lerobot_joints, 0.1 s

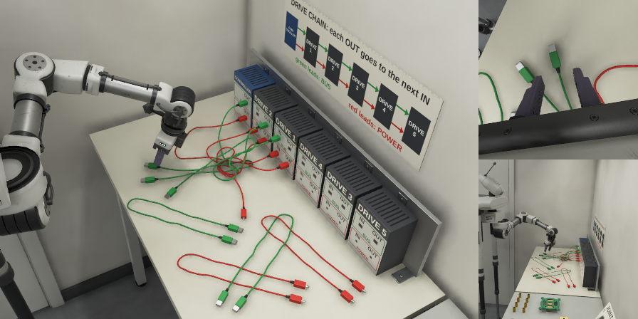R joints -78 105 103 108 -95 -93 -165, 615 266 56, -26 24 -94, 67 74 1, 44. Torso joints 617. Base. Camera 337 -820 1053, 32 66 -68, 90 -43 1
{"j1.pos": -78.0, "j2.pos": 104.9, "j3.pos": 103.1, "j4.pos": 107.7, "j5.pos": -95.0, "j6.pos": -93.3, "j7.pos": -165.3, "grip.pos": 40, "t1.pos": 616.7, "forward.pos": 0.0, "left.pos": 0.0, "turn_left.pos": 0.0}

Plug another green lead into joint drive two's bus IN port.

{"j1.pos": -78.4, "j2.pos": 104.5, "j3.pos": 103.4, "j4.pos": 107.5, "j5.pos": -95.1, "j6.pos": -93.3, "j7.pos": -166.5, "grip.pos": 40, "t1.pos": 616.7, "forward.pos": 0.1, "left.pos": 0.0, "turn_left.pos": 0.0}
